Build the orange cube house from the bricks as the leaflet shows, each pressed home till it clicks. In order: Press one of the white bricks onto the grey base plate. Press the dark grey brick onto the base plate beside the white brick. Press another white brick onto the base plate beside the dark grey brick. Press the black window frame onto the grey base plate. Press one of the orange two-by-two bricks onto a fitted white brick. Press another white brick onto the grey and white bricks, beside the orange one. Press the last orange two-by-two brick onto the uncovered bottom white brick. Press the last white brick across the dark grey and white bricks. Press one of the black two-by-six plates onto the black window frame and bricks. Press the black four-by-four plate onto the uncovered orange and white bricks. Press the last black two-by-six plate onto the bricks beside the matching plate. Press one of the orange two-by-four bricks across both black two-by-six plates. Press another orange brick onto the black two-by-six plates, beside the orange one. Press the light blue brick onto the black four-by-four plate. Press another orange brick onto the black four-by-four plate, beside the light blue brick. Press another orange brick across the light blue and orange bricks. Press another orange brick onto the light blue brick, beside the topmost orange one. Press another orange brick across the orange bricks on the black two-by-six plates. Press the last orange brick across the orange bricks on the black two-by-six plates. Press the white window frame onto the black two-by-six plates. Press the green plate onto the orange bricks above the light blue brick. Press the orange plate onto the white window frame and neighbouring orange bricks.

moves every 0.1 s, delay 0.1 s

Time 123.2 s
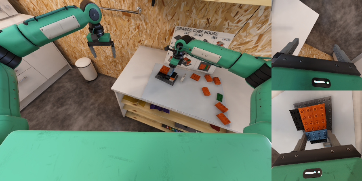C555 R569623381501600500557499582063e629562311 L451586374500600499400500500110e379544318

R501512499
R501515499
R501515499
R501515499
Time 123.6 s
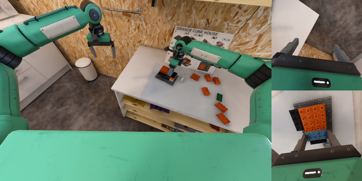C555 R569624382501600501557499582063e629563311 L451586375500600499400500500110e379544318

hold
hold
R501507499
R500501499500500500513
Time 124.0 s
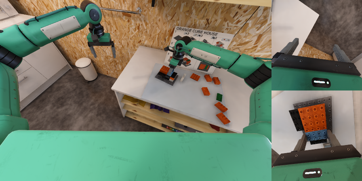C555 R569624382501600501557499582063e629563311 L451586375500600499400500500110e379544318

R500500499
hold
hold
hold
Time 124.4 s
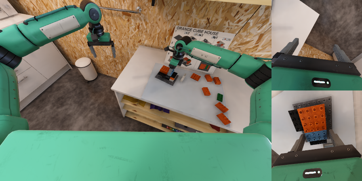C555 R569624381501600501557499582076e629563310 L451586374500600499400500500110e379544317

hold
hold
R500492499
R502484497501499500500
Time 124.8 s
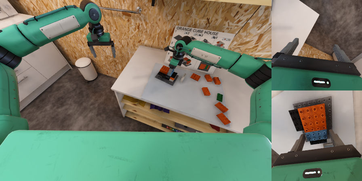C555 R569623381501600500557499582076e629562310 L451586374500600499400500500110e379544317

R515483490501496500500
R529488482500493500500
R539496476499491500500
R544503473499489500500
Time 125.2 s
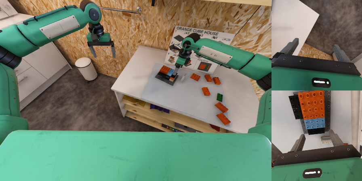C555 R580618374501600501549499587076e638560301 L451586374500600499400500500110e379544317

R545507472500488500500
R544508472500489500503
R544508472500489500500e522497464
R544507473499489500500e519495465
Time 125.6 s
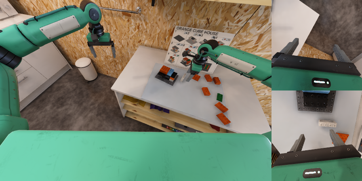C555 R600622362500600501532499595079e650560284 L451586374500600499400500500110e379544317

R545507473499489500500
R544508472500489499500
R544511473500489499500
R540513475500490500500
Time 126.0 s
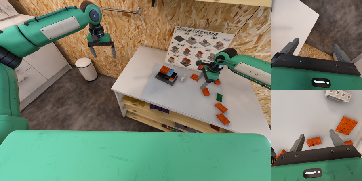C555 R620627351501600500515500599079e658559266 L451587374500600499400500500110e379544318

R530513480500493500500
R520511487500495500500
R509506494
R502501498
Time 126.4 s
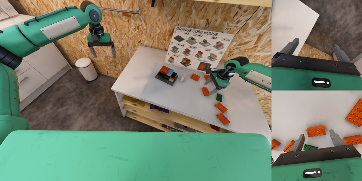C555 R630632345500600500507500600079e660559258 L451587374500600499400500500110e378544318

R499498499500500499500
R499498499
R499501499
R499510499
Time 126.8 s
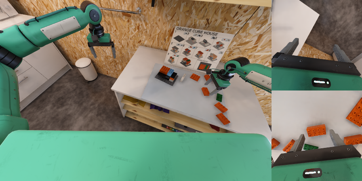C555 R630632345501600500507500600079e660559258 L451587374500600499400500500110e379544318

R499518499499500500500
R499515499
R499507499
R499501499
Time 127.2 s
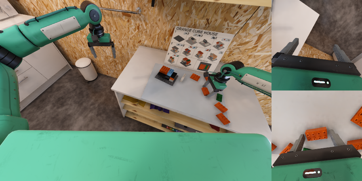C555 R630638344501600499507501600079e659560259 L451587374500600499400500500110e379544317

hold
R499499499500500499460
R499499499500500499460
R499499500500500500460
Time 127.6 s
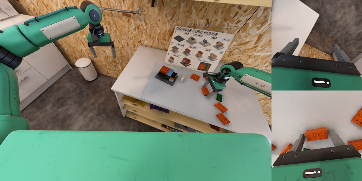C555 R630639344502600499507501600063e659560260 L451587374500600499400500500110e379544318

R499498499500500500460
R499498499501500500490
R500499499501500500490
R500499499500500500490
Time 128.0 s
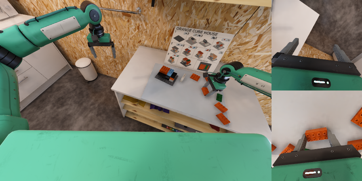C555 R630639344501600500507500600063e659560259 L451587374500600499400500500110e379544318

hold
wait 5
R498498500
hold
hold
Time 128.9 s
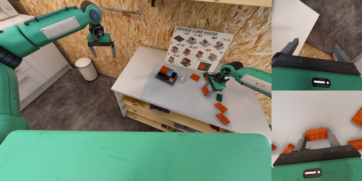C555 R630639345501600499507501600063e659560260 L451587374500600499400500500110e379544318

hold
R500486499
R497474500
R485471507500504500500
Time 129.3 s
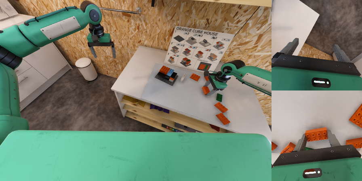C555 R630633345501600500507500600063e660559259 L451587374500600499400500500110e379544318

R472475515500508500500
R460480522500511500500e490499535
R454484526500512500500
R453486527500513500500
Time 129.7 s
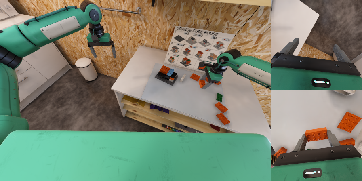C555 R614624354501600499522500597063e656558272 L451587374500600499400500500110e379544318

R452488526500513500500
R452488526501513500500
R452488526501513500500
R452491527500513500500
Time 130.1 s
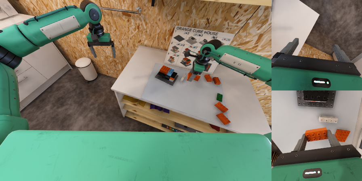C555 R593619366501600500542500591063e646559290 L451586374500600499400500500110e379544317

R454495526500513500500
R463499520501510500500
R476502513501507500500e482501520
R489502506e490499511
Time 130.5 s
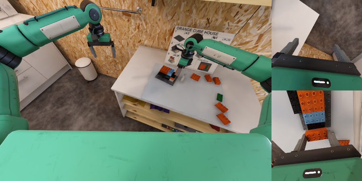C555 R577619376502600499556500583063e636561304 L451587374500600499400500500110e379544317

hold
hold
hold
R500507499
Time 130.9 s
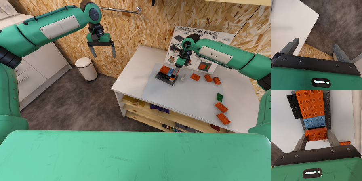C555 R576619376501600500556499583063e635560304 L451586374500600499400500500110e379544317

R499514499
R498512500
R498507501
R498503501
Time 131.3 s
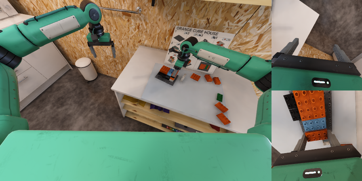C555 R576624377502600500556499583063e634562305 L451586374500600499400500500110e379544317

R499501500500500500500
R499500498
R498500497
R499499498
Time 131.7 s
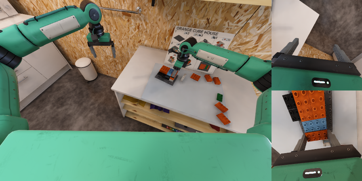C555 R575624377502600500556499583063e634562305 L451586374500600499400500500110e379544317

R500500499
R501502499
R501504499
R501507499
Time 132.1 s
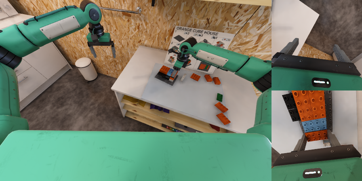C555 R576625377501600500557499582063e634563305 L451586374500600499400500500110e379544318

R501511498
R501514498
R502514498
R502514498
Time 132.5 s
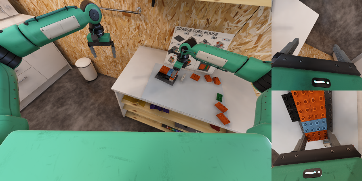C555 R576626377501600500557500582063e634563306 L451586375500600499400500500110e379544318

hold
hold
R501507498
R500501499500500500513
R499500499
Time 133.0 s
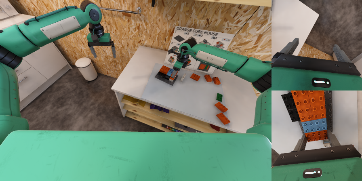C555 R576625377501600500557499582063e634563305 L451587375500600499400500500110e379544318

hold
hold
R500497498
hold
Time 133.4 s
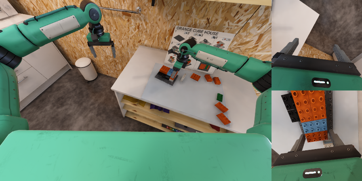C555 R575626376501600500557500582076e634563305 L451586374500600499400500500110e379544317

hold
hold
R500489499
R503479499
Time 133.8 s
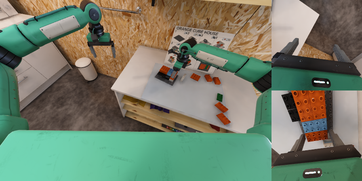C555 R575624376501600500557500582076e634562305 L451586374500600499400500500110e379544317

R518480499500496500500
R535487499500492500500
R547496500500490500500
R552503500500488500500
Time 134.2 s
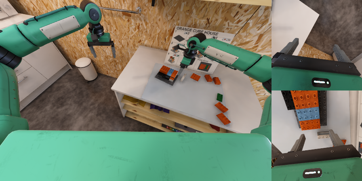C555 R589618377501600500548500588076e640560299 L451586374500600499400500500110e379544317

R554507500500488500500
R553507499500488500503e512497484
R554507499500488499500
R553506500500488499500
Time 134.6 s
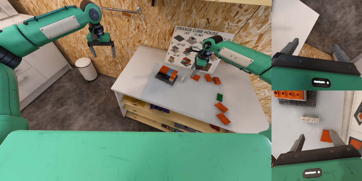C555 R613621377501600499531500595079e646559290 L451586374500600499400500500110e379544317

R553507500500488500500
R553507500500488500500
R553510499500488499500
R549513499501489499500
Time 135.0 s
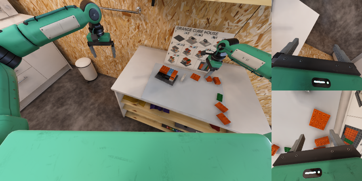C555 R637626377501600499512501599079e649560285 L451586374500600499400500500110e379544317

R538513499500491500500
R524511500500494500500
R511505500
hold
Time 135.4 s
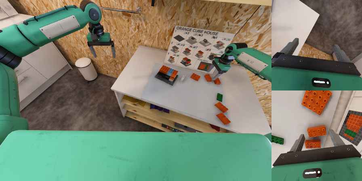C555 R649631377500600499503501600079e649562285 L451586374500600499400500500110e378544317

R499499499500500499500
hold
R499501499
R499510499
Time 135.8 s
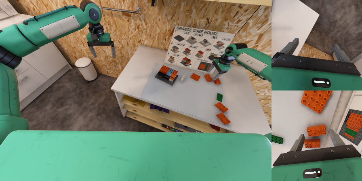C555 R649631377501600499503501600079e649562285 L451586374500600499400500500110e379544317

R498519499
R498516499501499500500
R500507499
R500501499
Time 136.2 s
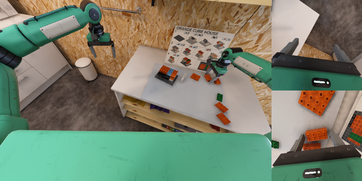C555 R649638377501600499502501600079e649565285 L451586374500600499400500500110e379544317

hold
R499498499500500500460
R499498499500500500460
R499498499500500500460
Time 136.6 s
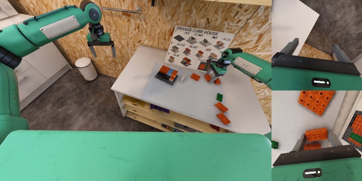C555 R649638377501600499502501600063e649565285 L451586374500600499400500500110e379544317

R499498499500500500490
R499498499500500500490
R499499499500500500490
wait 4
R499486499
R497473500500499499500
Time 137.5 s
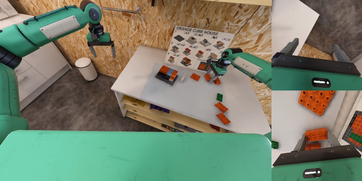C555 R649636377501600499502501600063e649564285 L451586374500600499400500500110e378544317

R483471500500494499500
R466475501500488500500e498489505
R454480502500483500500e495491511
R447484503500480500500
